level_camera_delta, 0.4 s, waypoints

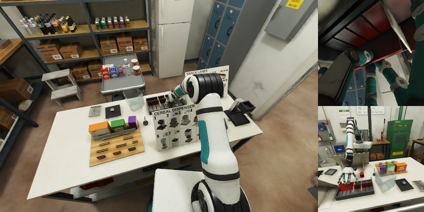R 128 778 751, 1 83 56, -23 -54 81, 1, tips 0 -7 146, 89 -29 145, 5 7 148, -6 8 147, -89 -29 145. Base. Camera 854, 0 76 65, 100 0 0

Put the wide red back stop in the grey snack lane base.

R499501507492498497505t500518488i500500500m486484486r512486488l500500500 B500500500
